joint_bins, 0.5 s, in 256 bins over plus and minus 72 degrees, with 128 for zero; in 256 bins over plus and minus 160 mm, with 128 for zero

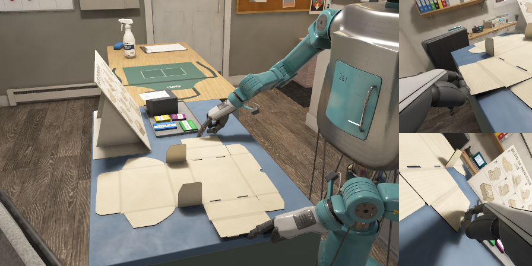R joints 16 43 -32 118 5 -74 44, 460 -286 854, 9 -18 -98, 99 -3 10, 0, tips 33 78 94, 28 110 121, 5 40 64. L joints 11 50 -23 105 50 -41 33, 477 267 850, 6 -43 -90, -100 -1 -7, 0, tips 33 -78 94, 29 -111 121, 5 -41 64. Torso joints 340. Base. Camera 808 801 1430, -23 -86 -45, -97 26 0

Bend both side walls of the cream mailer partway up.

128 128 128 128 128 128 128 0 128 128 128 128 128 128 128 128 128 128 133 128 129 147 135 126 0 128 128 128 129 129 129 128 128 128 128 128 128 128
